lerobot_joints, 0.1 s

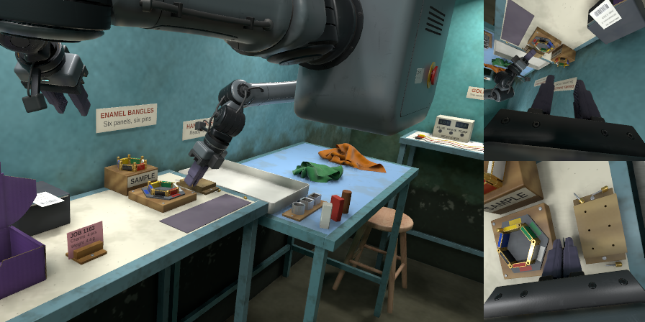R joints 57 37 -80 108 -61 -46 -33, 483 -92 41, 43 16 -89, -4 -98 -20, 7. L joints 71 91 -68 122 -49 22 72, 449 305 290, 37 -63 -68, 86 50 0, 34. Torso joints 557. Base. Camera -237 770 436, 52 -81 -28, -82 -56 9
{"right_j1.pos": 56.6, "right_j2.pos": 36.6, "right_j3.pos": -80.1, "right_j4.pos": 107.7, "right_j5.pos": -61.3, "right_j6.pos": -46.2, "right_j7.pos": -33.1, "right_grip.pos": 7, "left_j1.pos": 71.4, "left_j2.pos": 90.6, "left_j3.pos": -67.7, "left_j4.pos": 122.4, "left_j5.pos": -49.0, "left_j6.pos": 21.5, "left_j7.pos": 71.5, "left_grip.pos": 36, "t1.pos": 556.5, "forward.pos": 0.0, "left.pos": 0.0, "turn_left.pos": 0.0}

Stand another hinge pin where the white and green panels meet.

{"right_j1.pos": 53.8, "right_j2.pos": 40.3, "right_j3.pos": -74.7, "right_j4.pos": 108.5, "right_j5.pos": -57.0, "right_j6.pos": -38.0, "right_j7.pos": -27.1, "right_grip.pos": 0, "left_j1.pos": 71.4, "left_j2.pos": 90.6, "left_j3.pos": -67.7, "left_j4.pos": 122.4, "left_j5.pos": -49.0, "left_j6.pos": 21.5, "left_j7.pos": 71.5, "left_grip.pos": 36, "t1.pos": 556.5, "forward.pos": -0.1, "left.pos": 0.2, "turn_left.pos": 0.0}
